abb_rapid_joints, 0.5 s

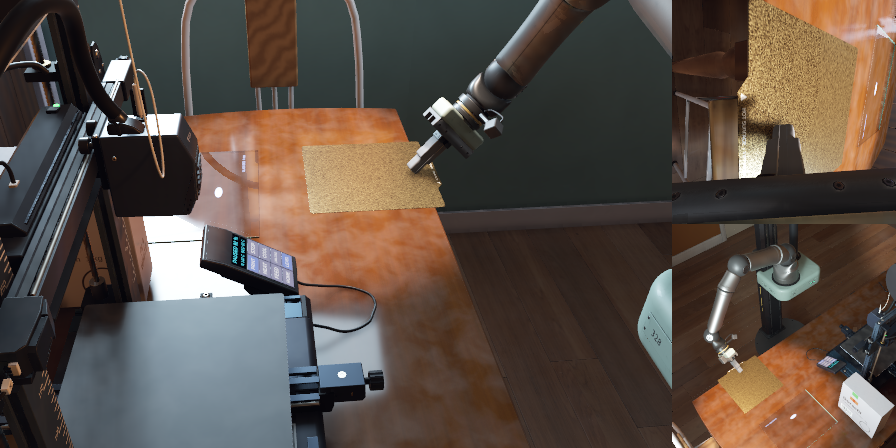R joints 78 60 0 84 61 56 -45, 326 -542 16, 71 15 -69, 67 14 72, 0. Torso joints 490. Camera 587 505 646, -9 -81 -58, -99 10 1
MoveAbsJ [77.5,59.7,0.0,84.4,61.4,55.7,-44.7], vmax, fine, tool0;
g_MoveTo 0.0;
Set_torso [489.5];

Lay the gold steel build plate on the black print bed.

MoveAbsJ [90.8,68.3,6.1,75.4,64.7,73.6,-51.3], vmax, fine, tool0;
g_MoveTo 24.0;
